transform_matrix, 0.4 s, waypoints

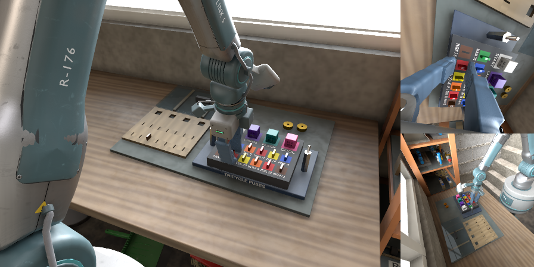R 527 -49 66, 22 0 -98, 98 -1 22, 25. Base. Camera -29 -254 559, 71 37 -60, 44 -90 -4
matrix: 0.007 0.976 0.217 0.527 1.000 -0.007 0.000 -0.049 0.002 0.217 -0.976 0.066; gripper: 0.025
base: 0.000 0.000 0.000

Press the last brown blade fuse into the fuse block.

matrix: 0.006 0.977 0.214 0.525 1.000 -0.006 0.000 -0.004 0.001 0.213 -0.977 0.087
